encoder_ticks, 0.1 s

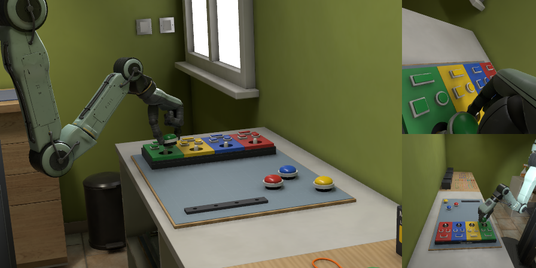R joints -43 0 134 -4 -96 -12, 405 292 102, 14 -11 -98, 65 76 0, 29, tips 20 23 148, 19 87 150, 8 54 75, -14 52 67. Torso joints 611. Base. Camera 678 -1611 572, -9 97 -24, 100 8 -5
1560,2053,3573,1998,953,1916,29,20,23,148,19,87,150,8,54,75,-14,52,67,611,0,0,2048

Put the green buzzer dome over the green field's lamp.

1540,2030,3575,1989,967,1933,14,22,48,143,23,62,144,8,54,76,-14,52,67,611,0,0,2048
